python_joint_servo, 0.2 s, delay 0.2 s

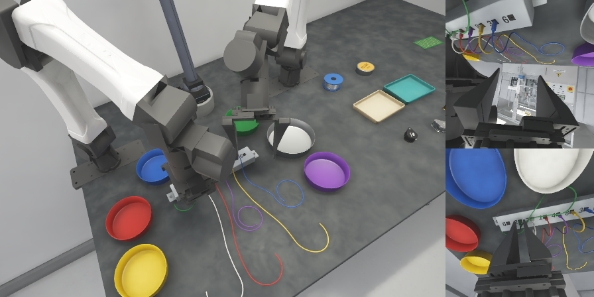R joints 34 7 116 59 88 34, 248 -138 44, -5 1 -100, 0 100 1, 15. L joints 57 -6 131 7 110 16, 304 9 88, 67 -41 -62, 53 85 1, 75. Camera 586 -179 539, -58 24 -78, 48 87 -9
right.servo_j([0.590, 0.119, 2.020, 1.034, 1.536, 0.591])
right.gripper.move(0.015)
left.servo_j([0.992, -0.112, 2.287, 0.120, 1.912, 0.274])
left.gripper.move(0.075)

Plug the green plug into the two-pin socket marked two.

right.servo_j([0.590, 0.119, 1.990, 1.072, 1.536, 0.591])
